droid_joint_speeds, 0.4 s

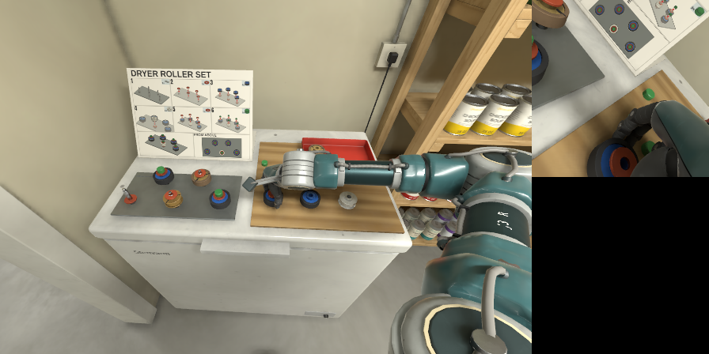R joints 68 71 -84 122 40 -65 71, 498 -247 33, 0 0 -100, 99 -14 0, 53, tips 15 11 125, 24 78 125, 6 79 125, -10 40 64, -21 39 58. Torso joints 680. Base. Head -26 46. Camera 125 -41 553, 62 -31 -72, -45 -90 0

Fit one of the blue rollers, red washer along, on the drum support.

[0.09, 0.03, 0.07, 0.05, 0.15, -0.10, -0.08, 0.61, 0.001, 0.003, 0.000, -0.001, -0.006, -0.001, 0.000, -0.009, -0.002, 0.000, 0.000, -0.008, -0.001, 0.000, -0.007, 0.000, 0.000, 0.000, 0.000, 0.00, 0.00]
